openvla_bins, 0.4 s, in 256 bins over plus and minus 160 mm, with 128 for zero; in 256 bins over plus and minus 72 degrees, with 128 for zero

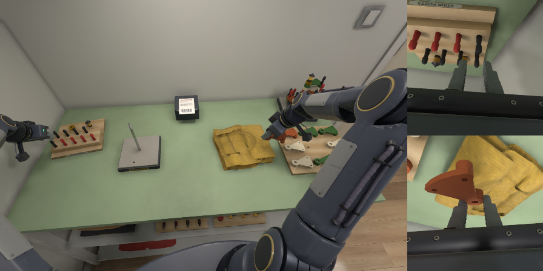R 259 -4 810, -29 40 87, -69 55 -48, 25. L -640 7 802, -13 12 98, -97 17 -15, 26. Base. Head -15 49. Camera 728, 0 -65 -76

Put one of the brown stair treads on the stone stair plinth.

44 121 111 114 152 137 40 123 126 133 130 128 128 60 128 128 128 128 128
